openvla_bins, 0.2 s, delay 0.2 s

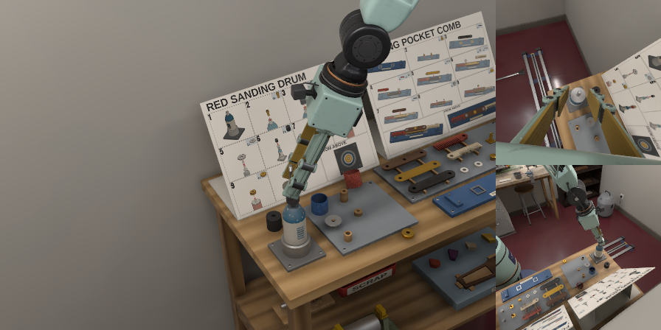R 96 29 1308, -33 76 56, 4 -59 81, 52. Camera 994, -10 -81 -58

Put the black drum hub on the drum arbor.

127 118 121 129 124 130 75
